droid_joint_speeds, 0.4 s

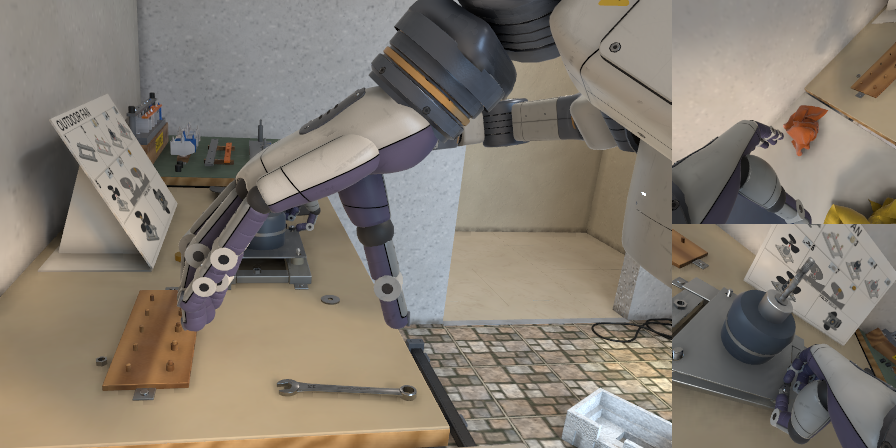R joints 53 71 -63 86 64 -44 25, 602 -485 31, 4 -1 -100, 100 -8 4, 7, tips 18 31 106, 18 63 107, 6 43 74, -10 40 66, -22 39 59. L joints 72 64 -47 112 68 -89 38, 545 315 257, 0 0 -100, -100 4 0, 96, tips 15 12 123, 21 -106 124, 4 -106 125, -13 -107 122, -28 -104 102. Torso joints 662. Base. Camera 534 639 414, -2 -95 -31, -100 0 6

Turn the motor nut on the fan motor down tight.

[0.01, -0.02, 0.00, -0.01, 0.02, -0.03, 0.00, 0.93, 0.000, 0.000, 0.000, 0.000, 0.000, 0.000, 0.000, 0.000, 0.000, 0.000, 0.000, 0.000, 0.000, 0.000, 0.000, 0.00, -0.01, 0.00, -0.01, 0.00, 0.00, 0.00, 0.00, 0.000, 0.000, 0.000, 0.000, 0.000, 0.000, 0.000, 0.000, 0.000, 0.000, 0.000, 0.000, 0.000, 0.000, 0.000, 0.000, 0.000, 0.000, 0.000]
